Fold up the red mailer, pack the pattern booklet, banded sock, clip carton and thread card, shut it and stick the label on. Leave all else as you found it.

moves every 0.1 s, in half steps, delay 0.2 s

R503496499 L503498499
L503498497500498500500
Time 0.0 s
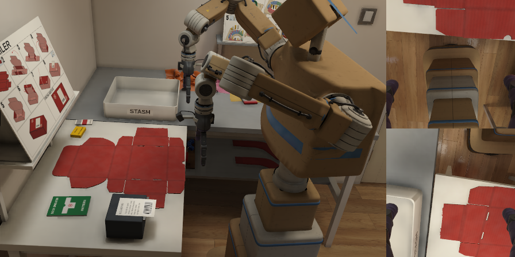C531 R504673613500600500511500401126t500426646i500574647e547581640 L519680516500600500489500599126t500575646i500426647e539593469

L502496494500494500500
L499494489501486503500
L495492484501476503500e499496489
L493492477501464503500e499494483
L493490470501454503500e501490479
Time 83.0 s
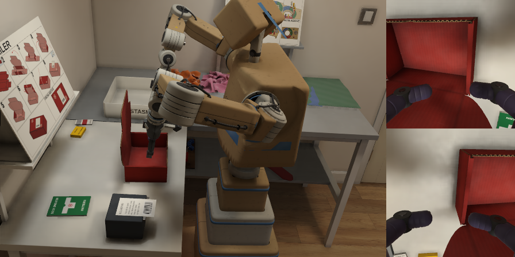C531 R473686588482597483505484401039t500472630i500527631e494605651 L475684520483594528505529404041t500529630i500472631e503603451

R504484514499502496500 L511488461488502498500
R504490508 L507494479e508488501
hold
hold
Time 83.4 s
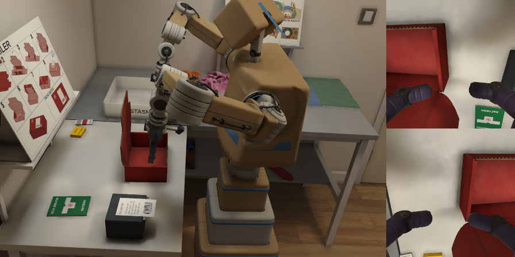C531 R474681592486597482504483402039t500472630i500527631e497603655 L478681508485597518504518402040t500529630i500472631e508599447

hold
B500500499
B503503489
B507508472
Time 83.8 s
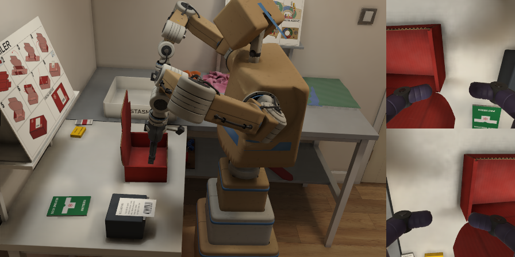C531 R474681592486597483504483402039t500472630i500527631e497603655 L478681507485597517504518402040t500529630i500472631e508598447

B512513455
B515516446
B514515448
R503498499 L504496499 B511513456
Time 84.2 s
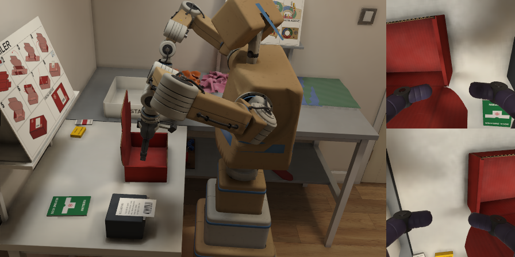C531 R475681598484597484493483402039t500472630i500527631e505603658 L469681513487597519493518402040t500529630i500472631e492598450

B507508474
hold
hold
hold
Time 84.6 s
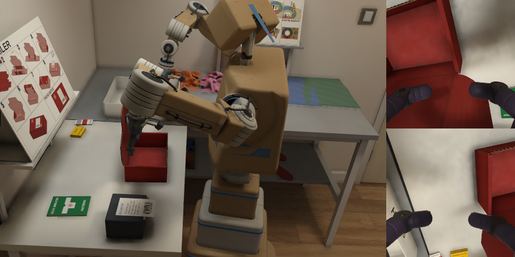C531 R476681601483597486484483403039t500472630i500527631e511603659 L463681517489597520484518403040t500529630i500472631e481598453

hold
hold
L516498465487498502500t500506504i500489510
L531498430473496504500t500514513i500481515
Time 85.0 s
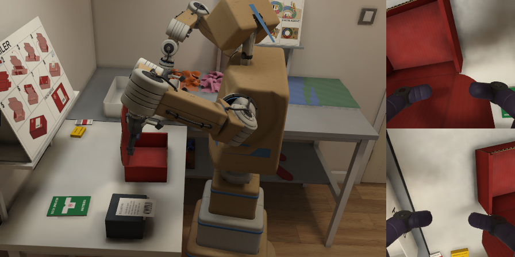C531 R476681601483597486484483403039t500472630i500527631e511603659 L463681517489597520484518403040t500529630i500472631e481598453

L538504409472494501500t500528515i500476513
L538514403480494496500t500524511e521498461
L536524398489494490500i500488502e533504439
L536528398494494485500e536516428
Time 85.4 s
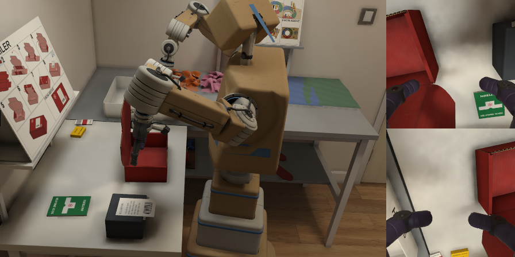C531 R476681602483597486484483403039t500472630i500527631e511603659 L468682503487599505487503401082t500549644i500451645e483596450

L533530399496492486500e537534420
L522528408497492489500e535544427
L480524432497492495500e518534458
L433514465497492503500e492516497
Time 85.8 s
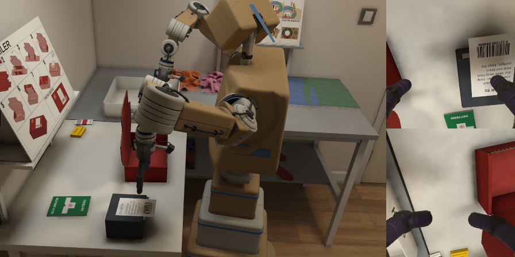C531 R476681601483597486484483403039t500472630i500527631e511603659 L475689479497600501493501400099t500558646i500442646e493602431

L403508493497492509500e470506526
L398502511498492512500e465498537
L391498517499492515500
L393498517499492515500
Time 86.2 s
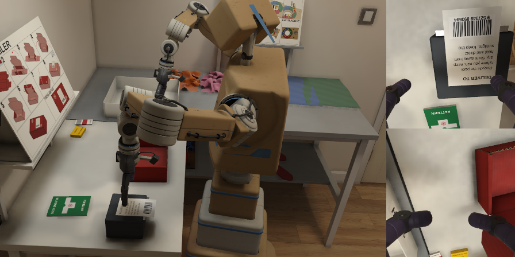C531 R475681601483597486484483403039t500472630i500527631e511603659 L458692476493600500498500400099t500558646i500442646e490604433

L395502518499494515500
L395510518499494515500
L400530517500494513500
L413550516501494511500
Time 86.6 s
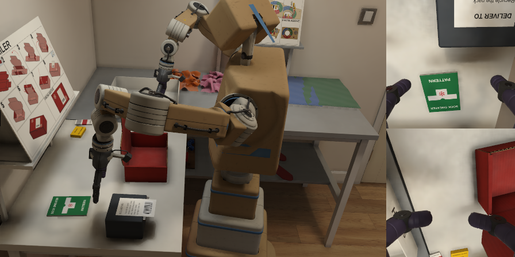C531 R476681601483597486484483403039t500472630i500527631e511603659 L438693478486599499503500400099t500558646i500442646e484605440

L424562515499496508500
L435562512500496506500
L452550512
L467538510
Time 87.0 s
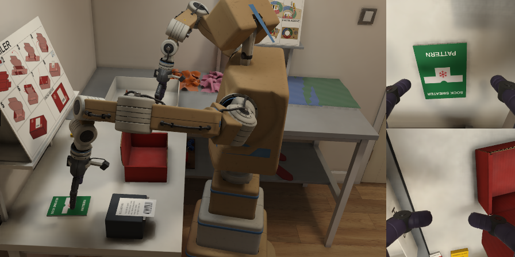C531 R476681601483597486484483403039t500472630i500527631e511603659 L420704481482598498507500400099t500558646i500442646e475613452

L483518507
hold
hold
hold
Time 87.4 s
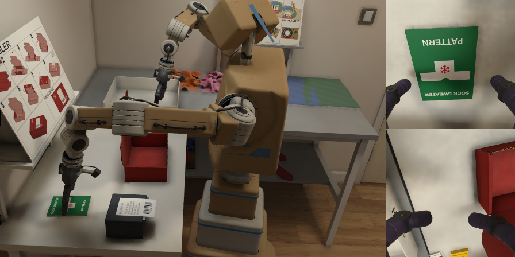C531 R476681601483597486484483403039t500472630i500527631e511603659 L414711482481598499508500400099t500558646i500442646e471620458

L501498503500498500500
hold
L501504503
L500516506
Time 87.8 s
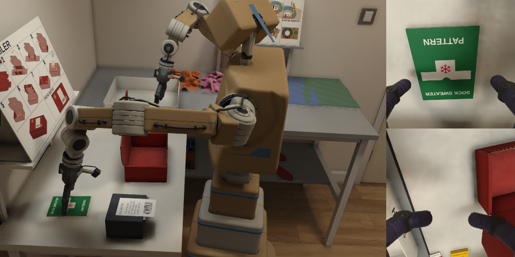C531 R476681601483597486484483403039t500472630i500527631e511603659 L413711482481598498508500400099t500558646i500442646e471620458

L500524506
L503522505
L504518501
L502512501
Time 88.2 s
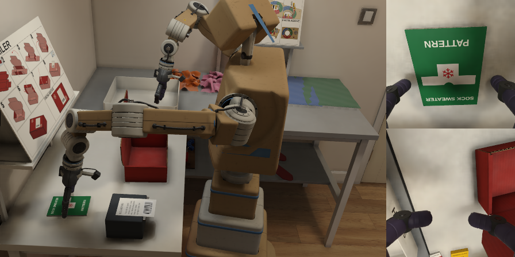C531 R476681601483597486484483403039t500472630i500527631e511603659 L413715483481598498508500400099t500558646i500442646e470622460

L503506499t500493500i500506500
L504502501
L504502499
Lt500498500i500506500
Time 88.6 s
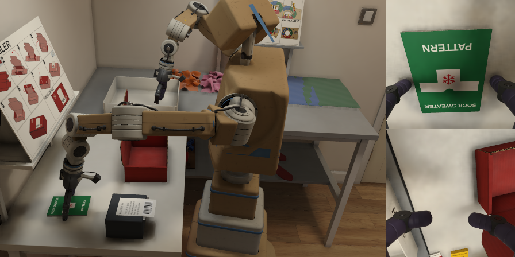C531 R476681601483597486484483403039t500472630i500527631e511603659 L413718483481598498508500400095t500556646i500444646e470624460

Lt500498500
Lt500502500i500502501
L506502496500508500500t500497500i500508501
L510502489499520497500t500495500i500510501e501510490
L514502482500528494500e502512486
L516502478498532493500
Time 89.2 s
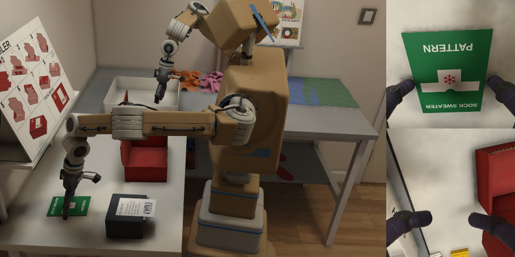C531 R476681601483597486484483403039t500472630i500527631e511603659 L413718483480598499506500400090t500554646i500447646e470624460

L516502478497534495500t500497500i500509500
L515502480497534495500e501508490
L517502480498534493500e502510494
L516502482498532493500t500495500
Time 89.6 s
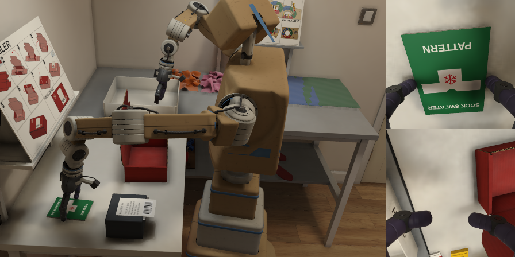C531 R476681601483597486484483403039t500472630i500527631e511603659 L415718479484599503482500402085t500551646i500450646e472625455

L516500482496532494500
L518500485495534496500t500496501e501508498
L518502485497534497500
L517502480499534496500
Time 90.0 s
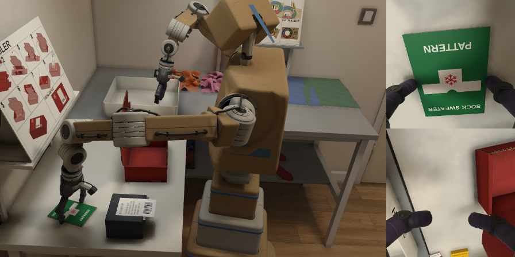C531 R476681601483597486484483403039t500472630i500527631e511603659 L418718476489599505463500407084t500551646i500451646e472625454

L517502474497532497500
L514502469497534497500
L514502465497534497500e501508490
L513502462499534497500e504512489
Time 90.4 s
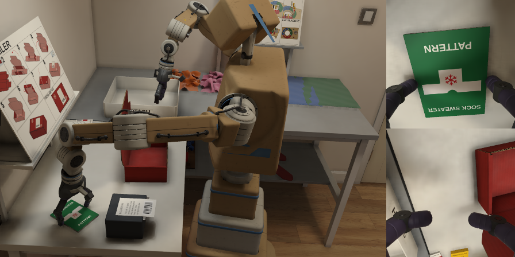C531 R476681601483597486484483403039t500472630i500527631e511603659 L420718473492600506442500419084t500552646i500451646e473625451

L514502463496534499500e506510489
L512502464496534499500e502504494
L512500464497532497500e499506497
L512500464497532497500e501508498
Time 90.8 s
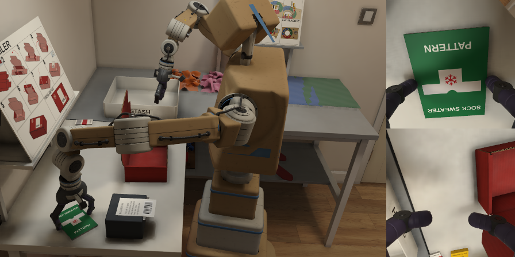C531 R476681601483597486484483403039t500472630i500527631e511603659 L422718465495600506422500437085t500552646i500451646e475625447

L512502464496534499500e500506494
L513500466496534499500e503506497
L514502465496534499500e502510494
L513502466496532499500e503508497
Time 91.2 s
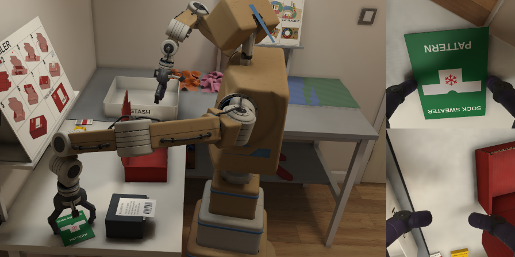C531 R476681601483597486484483403039t500472630i500527631e511603659 L424718459497600505411500455085t500552646i500451646e475626445

L512502464494532498500e498504499
L511502466494532498500e498504499
L512502470496530499500e501506498
L511500472496526501500e504508493
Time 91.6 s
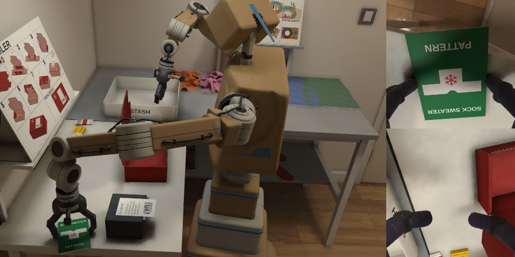C531 R476681601483597486484483403039t500472630i500527631e511603659 L425718452499600503403500477084t500552646i500451646e476626444

L509500478497520501500
L508502482497516501500t500496500i500505501
L506502487498510499500t500497500i500504501
Lt500498500i500503501
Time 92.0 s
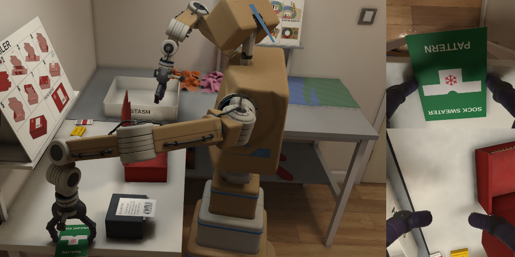C531 R476681601483597486484483403039t500472630i500527631e511603659 L427718447500600501400500496083t500552646i500452646e478626441

L505502497498502499500t500497500
Lt500495500i500507500
Lt500494500
L503500497t500497500i500503500
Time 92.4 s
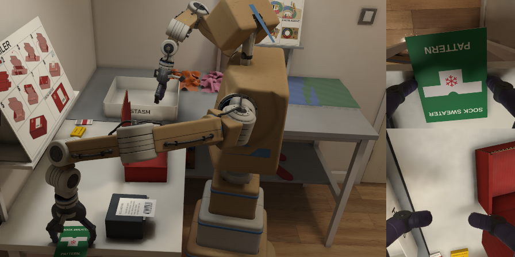C531 R476681601483597486484483403039t500472630i500527631e511603659 L427718446500600500400500500085t500553646i500451646e477626442

L503496497t500501500i500499500
L504494499t500503500i500497500
L504490499t500505500i500496500
L503488492499496502500t500509500i500490500
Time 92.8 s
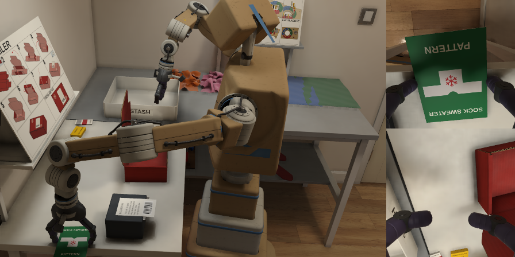C531 R476681601483598486484483403039t500472630i500527631e511603659 L427718445500600500400500500087t500554646i500450646e477626441

L503490478499488502500t500506500
L503496465500486500500t500503500
L504502461i500498500
L503506472t500499500
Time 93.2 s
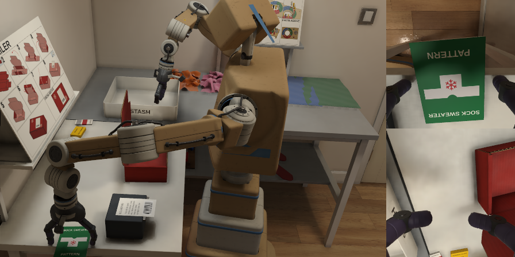C531 R476681601483597486484483403039t500472630i500527631e511603659 L427716442500600500400500495103t500561646i500442646e478626440

L502508486
L503510497
L504508501
L503504503
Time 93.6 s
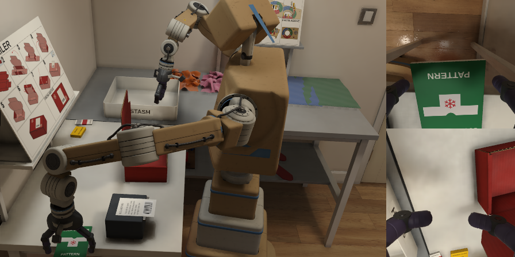C531 R476681601483598486484483403039t500472630i500527631e511603659 L427719437500600500400500493103t500560646i500441646e478628440

hold
hold
L504496501
Lt500488500i500513500
hold
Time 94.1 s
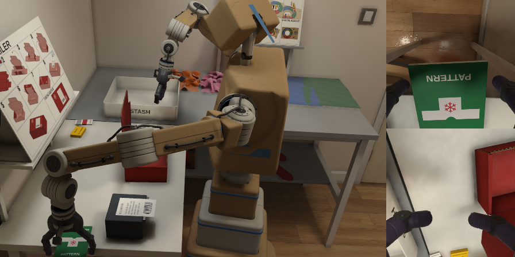C531 R476681601483598486484483403039t500472630i500527631e511603659 L427720437500600500400500493103t500560646i500441646e478629440

Lt500490500
Lt500504500i500502500
Lt500500501i500511501
Lt500492501i500520500
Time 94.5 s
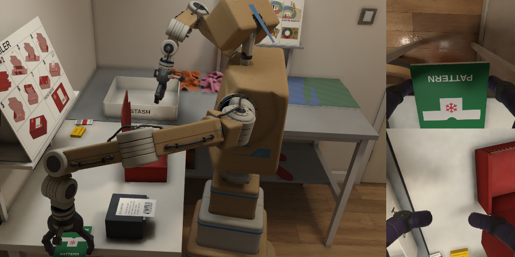C531 R476681601483598486484483403039t500472630i500527631e511603659 L427720437500600500400500493087t500552646i500448646e478629440

Lt500484500i500524498
Li500521498
Lt500479499i500525497
Lt500480499
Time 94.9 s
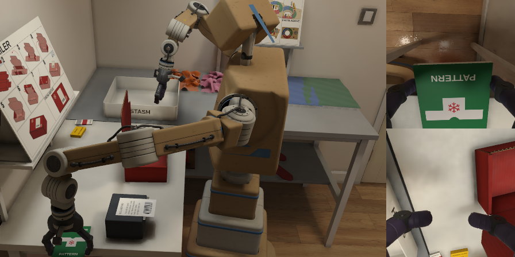C531 R476681601483598486484483403039t500472630i500527631e511603659 L427720437500600500400500493084t500553646i500453647e478629440

hold
Lt500482499
L504494501
L504488501
L503482503
L504476508
L504472518
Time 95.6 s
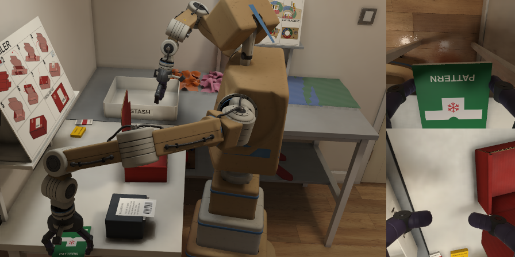C531 R476681601483598486484483403039t500472630i500527631e511603659 L427719437500600500400500493084t500553646i500452647e478628440

L504466533
L502460539
L503454537
L504462527
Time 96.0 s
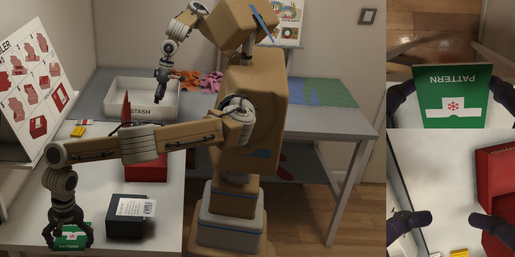C531 R476681601483598486484483403039t500472630i500527631e511603659 L427713441500600500400500493084t500553646i500452647e479624440

L504478514
hold
hold
hold
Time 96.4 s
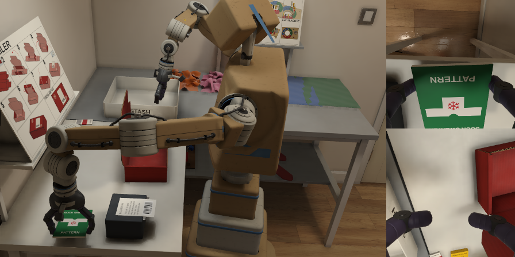C531 R476681601483597486484483403039t500472630i500527631e511603659 L427708446500600500400500493084t500553646i500452647e479621440

hold
L503496505
L504496508
hold
